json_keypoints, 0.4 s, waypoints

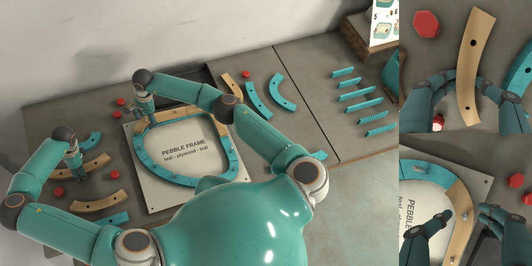R 579 35 69, 0 5 -100, 96 27 1, 48, tips 0 -33 146, 12 32 147, -12 32 147. L 504 317 19, 0 0 -100, 100 -7 0, 29, tips 0 24 145, 12 -22 147, -12 -22 146. Base. Camera -213 230 1325, 45 -24 -86, -42 -91 4
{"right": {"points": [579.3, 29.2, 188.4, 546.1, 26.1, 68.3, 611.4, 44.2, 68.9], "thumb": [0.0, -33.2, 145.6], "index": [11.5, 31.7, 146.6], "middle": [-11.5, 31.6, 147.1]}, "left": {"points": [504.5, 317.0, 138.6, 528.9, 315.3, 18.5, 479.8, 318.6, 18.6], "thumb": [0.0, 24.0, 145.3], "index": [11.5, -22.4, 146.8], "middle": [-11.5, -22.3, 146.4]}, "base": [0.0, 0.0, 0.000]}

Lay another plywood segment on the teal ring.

{"right": {"points": [579.2, 29.0, 188.7, 553.3, 28.1, 68.7, 603.9, 42.0, 69.1], "thumb": [0.0, -25.1, 145.7], "index": [11.5, 24.1, 146.6], "middle": [-11.5, 22.3, 147.1]}, "left": {"points": [504.5, 317.0, 138.8, 521.8, 315.7, 18.8, 487.0, 318.1, 18.8], "thumb": [0.0, 11.5, 141.0], "index": [11.5, -12.6, 144.4], "middle": [-11.5, -10.5, 142.6]}, "base": [-0.1, 0.0, 0.000]}
